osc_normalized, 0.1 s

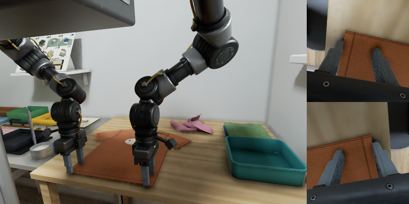R 282 -129 19, 0 0 -100, -100 0 0, 48. L 282 157 20, 0 0 -100, 100 0 0, 48. Base. Camera -190 -298 388, 93 28 -24, 27 -96 -5

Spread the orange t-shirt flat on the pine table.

[0.000, 0.000, -0.007, 0.000, 0.000, 0.000, 0.13, 0.000, 0.001, -0.006, 0.000, 0.000, 0.000, 0.13, 0.000, 0.000, 0.000]
